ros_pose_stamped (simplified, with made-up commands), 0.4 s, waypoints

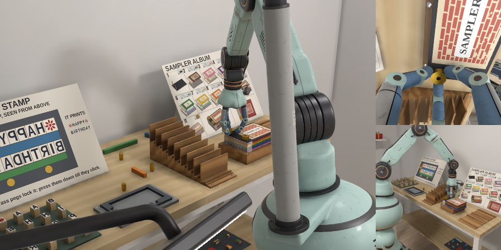R 359 -324 93, 0 0 -100, -82 57 0, 20, tips 0 -18 147, 16 9 147, -15 9 147. Base. Camera -511 1205 821, 52 -76 -38, -82 -57 1
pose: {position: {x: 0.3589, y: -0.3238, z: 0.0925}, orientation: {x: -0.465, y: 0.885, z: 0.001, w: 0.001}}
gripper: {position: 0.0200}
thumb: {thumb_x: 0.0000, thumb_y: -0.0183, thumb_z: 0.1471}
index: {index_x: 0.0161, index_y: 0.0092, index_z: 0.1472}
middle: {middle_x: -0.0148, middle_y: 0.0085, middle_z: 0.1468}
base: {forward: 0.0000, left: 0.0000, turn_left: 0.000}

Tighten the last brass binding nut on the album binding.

pose: {position: {x: 0.3591, y: -0.3237, z: 0.0923}, orientation: {x: -0.463, y: 0.886, z: 0.001, w: 0.000}}
gripper: {position: 0.0326}
thumb: {thumb_x: 0.0000, thumb_y: -0.0241, thumb_z: 0.1467}
index: {index_x: 0.0209, index_y: 0.0125, index_z: 0.1468}
middle: {middle_x: -0.0209, middle_y: 0.0116, middle_z: 0.1462}
